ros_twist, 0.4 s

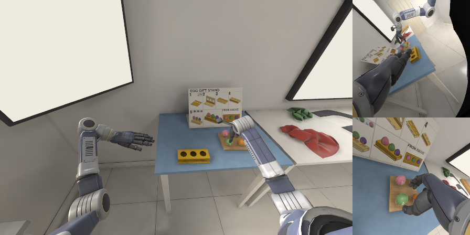R 573 -426 917, 8 -6 -100, 79 -60 10, 60, tips 15 9 124, 23 84 125, 6 85 125, -10 40 66, -22 39 60. L 535 137 936, -1 -30 -95, 4 95 -30, 30, tips 56 -104 75, 27 -144 97, 4 -153 102, -17 -144 98, -40 -121 88. Camera 121 -14 1437, 79 -12 -60, -15 -99 0

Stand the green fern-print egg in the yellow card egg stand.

right_twist: {linear: {x: 0.000, y: -0.002, z: -0.019}, angular: {x: 0.00, y: 0.00, z: 0.00}}
right_gripper: {position: 0.060}
right_thumb: {thumb_x: 0.000, thumb_y: 0.000, thumb_z: 0.000}
right_index: {index_x: 0.000, index_y: 0.000, index_z: 0.000}
right_middle: {middle_x: 0.000, middle_y: 0.000, middle_z: 0.000}
right_ring: {ring_x: 0.000, ring_y: 0.000, ring_z: 0.000}
right_little: {little_x: 0.000, little_y: 0.000, little_z: 0.000}
left_twist: {linear: {x: 0.000, y: 0.000, z: 0.000}, angular: {x: 0.00, y: 0.00, z: 0.00}}
left_gripper: {position: 0.030}
left_thumb: {thumb_x: 0.000, thumb_y: 0.000, thumb_z: 0.000}
left_index: {index_x: 0.000, index_y: 0.000, index_z: 0.000}
left_middle: {middle_x: 0.000, middle_y: 0.000, middle_z: 0.000}
left_ring: {ring_x: 0.000, ring_y: 0.000, ring_z: 0.000}
left_little: {little_x: 0.000, little_y: 0.000, little_z: 0.000}
